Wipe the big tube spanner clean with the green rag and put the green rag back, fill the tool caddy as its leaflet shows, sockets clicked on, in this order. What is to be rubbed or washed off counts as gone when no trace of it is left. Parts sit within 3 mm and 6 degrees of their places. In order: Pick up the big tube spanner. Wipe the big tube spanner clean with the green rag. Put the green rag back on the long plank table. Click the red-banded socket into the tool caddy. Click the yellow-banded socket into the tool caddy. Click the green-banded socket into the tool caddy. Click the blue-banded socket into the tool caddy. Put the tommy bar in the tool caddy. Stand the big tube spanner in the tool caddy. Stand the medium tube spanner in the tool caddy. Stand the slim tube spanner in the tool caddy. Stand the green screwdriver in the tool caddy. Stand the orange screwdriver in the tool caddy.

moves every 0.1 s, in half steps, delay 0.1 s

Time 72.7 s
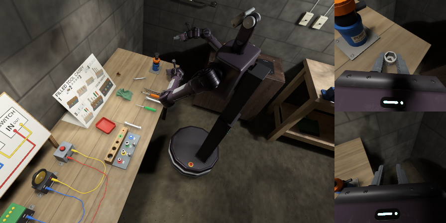C552 R543721622435556551562501579030e655720566 L535769569472559575594500535029e527719441

L501450499
L500456497
L500472497501500501500
hold
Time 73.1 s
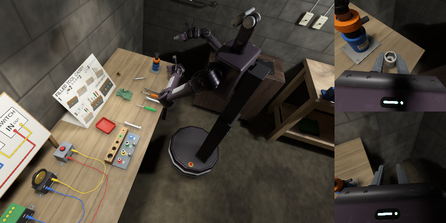C552 R543720622435556551562501579030e655720566 L535759569472559576594500535029e525718440

hold
hold
L498478490
L493458478
L481450449500496500500
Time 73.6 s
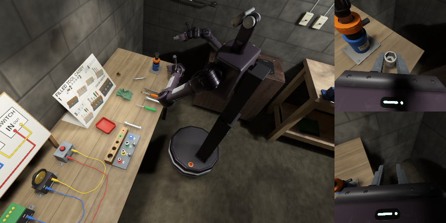C552 R543721622435556550562501579030e655720566 L535757568472559576594500535029e524718440

L471452421500492500500
L465460407500490500500
L463472400500490500500e489478410
L463482400500490500500
